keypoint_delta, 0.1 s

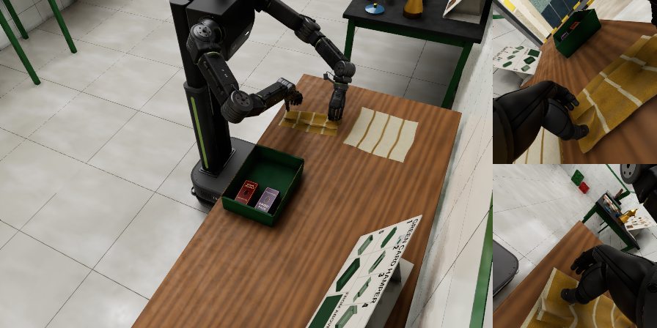R 119 1225 1411, 0 100 0, 46 0 89, 37, tips 13 14 104, 17 64 105, 3 64 105, -10 65 102, -23 66 92. L 299 1225 1338, 0 100 0, 37 0 93, 37, tips 12 -14 104, 17 -64 105, 3 -64 106, -10 -65 102, -23 -67 92. Base. Camera 2075, -5 75 66, 100 7 0

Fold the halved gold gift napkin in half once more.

R506502515501499494503499503t500500500i500500500m500500500r500500500l500500500 L510502517499500506497500497t500500500i500500500m500500500r500500500l500500500 B500500500
